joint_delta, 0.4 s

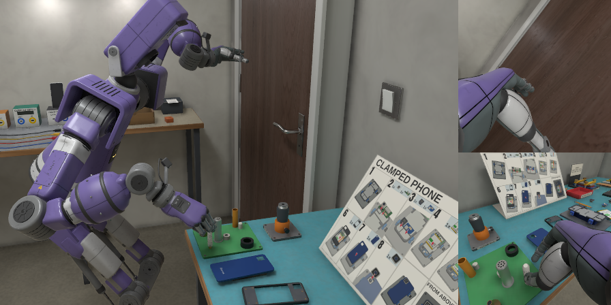R joints 2 43 29 138 47 -66 58, 412 -309 83, 28 48 -83, 87 -49 0, 11, tips 15 28 124, 15 65 125, 6 44 74, -10 40 66. L joints 18 141 38 143 -114 110 22, 443 297 447, 94 27 -22, 25 -96 -10, 96, tips 15 12 123, 21 -106 124, 4 -106 125, -13 -107 122. Torso joints 379. Base. Camera 612 -1295 664, -13 93 -35, 99 14 0

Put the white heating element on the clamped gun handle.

R516491456494462508510500t500500500i499501500m500500500r500500500
